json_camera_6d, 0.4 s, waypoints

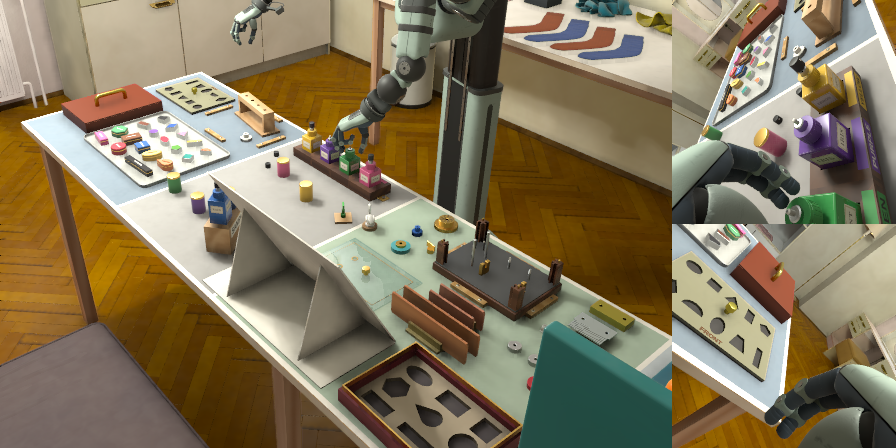R -303 -608 2393, -10 84 54, -93 11 -34, 24, tips 12 21 105, 20 57 106, 5 58 106, -8 34 55. L 39 -191 1820, 0 83 56, 98 12 -18, 35, tips 13 -15 104, 20 -63 106, 5 -63 106, -8 -34 55. Base. Camera 942, 0 -83 -56
{"right": {"position": [-0.303, -0.608, 2.393], "rotation": [0.344, 0.535, -0.772, -0.934, 0.111, -0.339], "gripper": 0.024, "thumb": [0.012, 0.021, 0.105], "index": [0.020, 0.057, 0.106], "middle": [0.005, 0.058, 0.106], "ring": [-0.008, 0.034, 0.055]}, "left": {"position": [0.039, -0.191, 1.820], "rotation": [0.215, -0.544, 0.811, 0.977, 0.122, -0.177], "gripper": 0.035, "thumb": [0.013, -0.015, 0.104], "index": [0.020, -0.063, 0.106], "middle": [0.005, -0.063, 0.106], "ring": [-0.008, -0.034, 0.055]}, "base": [0.000, 0.000, 0.000]}

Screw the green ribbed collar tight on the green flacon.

{"right": {"position": [-0.304, -0.607, 2.394], "rotation": [0.344, 0.536, -0.771, -0.934, 0.111, -0.339], "gripper": 0.024, "thumb": [0.012, 0.021, 0.105], "index": [0.020, 0.057, 0.106], "middle": [0.005, 0.059, 0.106], "ring": [-0.008, 0.034, 0.055]}, "left": {"position": [0.037, -0.192, 1.819], "rotation": [-0.485, -0.485, 0.728, 0.875, -0.269, 0.404], "gripper": 0.036, "thumb": [0.013, -0.015, 0.104], "index": [0.020, -0.063, 0.106], "middle": [0.005, -0.064, 0.106], "ring": [-0.008, -0.034, 0.055]}, "base": [0.000, -0.001, 0.000]}
